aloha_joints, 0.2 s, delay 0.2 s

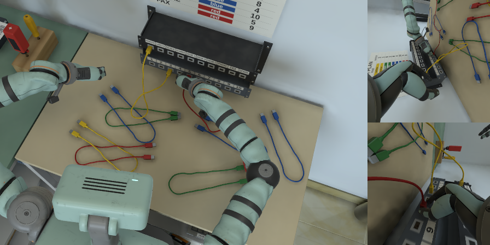R joints 95 40 -75 75 84 -33 -32, 700 8 107, 74 3 -68, 1 100 5, 4, tips 17 27 104, 13 51 106, 6 38 52. L joints 122 99 -93 120 107 -47 -20, 541 264 245, 63 22 -74, -33 95 0, 13, tips 13 -21 104, 13 -58 105, 6 -36 62. Torso joints 176. Base. Camera 30 -172 1219, 41 11 -91, 33 -94 3
[2.136, 1.724, -1.630, 2.086, 1.868, -0.820, -0.356, 0.17, 0.013, -0.021, 0.104, 0.013, -0.058, 0.105, 0.006, -0.036, 0.062, 1.660, 0.700, -1.303, 1.313, 1.462, -0.577, -0.563, 0.06, 0.017, 0.027, 0.104, 0.013, 0.051, 0.106, 0.006, 0.038, 0.052, 0.176, 0.000, 0.000, 0.000]

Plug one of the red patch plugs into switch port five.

[2.140, 1.731, -1.628, 2.094, 1.868, -0.824, -0.352, 0.16, 0.013, -0.021, 0.104, 0.013, -0.057, 0.105, 0.005, -0.036, 0.062, 1.658, 0.734, -1.303, 1.397, 1.380, -0.597, -0.452, 0.12, 0.016, 0.023, 0.104, 0.013, 0.056, 0.106, 0.006, 0.037, 0.054, 0.176, 0.000, 0.000, 0.000]
